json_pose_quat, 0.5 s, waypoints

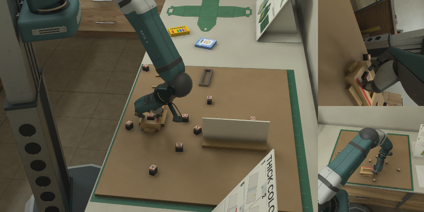R 352 -299 63, 13 49 -86, -97 22 -2, 20, tips 15 22 124, 15 71 126, 7 43 73. Base. Camera 282 -1461 960, 7 80 -59, 99 -13 -6
{"arm": {"position": [0.352, -0.299, 0.063], "rotation": [0.213, -0.603, 0.752, 0.158], "gripper": 0.020, "thumb": [0.015, 0.022, 0.124], "index": [0.015, 0.071, 0.126], "middle": [0.007, 0.043, 0.073]}, "base": [0.000, 0.000, 0.000]}

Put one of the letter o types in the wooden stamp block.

{"arm": {"position": [0.377, -0.304, 0.087], "rotation": [0.267, -0.674, 0.677, 0.126], "gripper": 0.009, "thumb": [0.015, 0.029, 0.123], "index": [0.016, 0.064, 0.124], "middle": [0.007, 0.044, 0.074]}}
